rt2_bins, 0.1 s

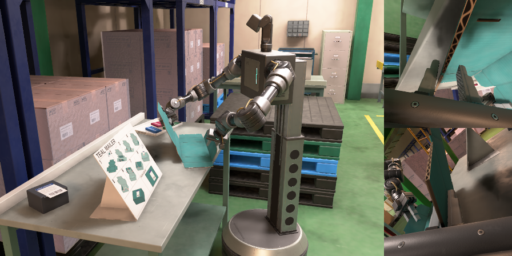R 598 -125 982, 14 99 1, 91 -12 -41, 3. L 392 78 898, 14 -67 -73, 94 -13 31, 30. Base. Camera 915 1908 1589, -21 -93 -30, -97 22 -1

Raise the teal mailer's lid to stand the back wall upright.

0 128 128 128 128 128 128 254 128 128 128 128 128 128 186 128 128 128
